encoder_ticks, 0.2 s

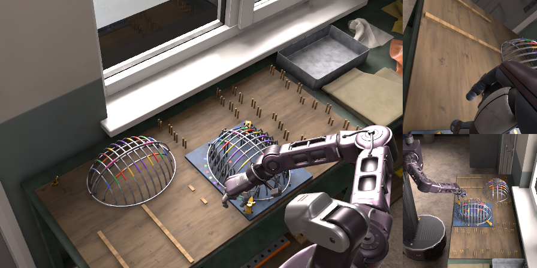R joints 91 64 -120 104 103 -27 -31, 459 -209 55, 0 0 -100, 53 85 0, 18, tips 14 20 104, 13 64 105, 6 36 63, -8 33 56, -17 33 50. Torso joints 711. Base. Camera -126 438 1269, 52 -45 -73, -63 -78 3
3081,2772,686,3232,3219,1735,1697,18,14,20,104,13,64,105,6,36,63,-8,33,56,-17,33,50,711,0,0,2048

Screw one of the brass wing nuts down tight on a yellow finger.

3068,2770,705,3203,3259,1721,1650,19,9,18,104,13,65,105,6,36,63,-8,33,56,-17,33,50,711,0,0,2048
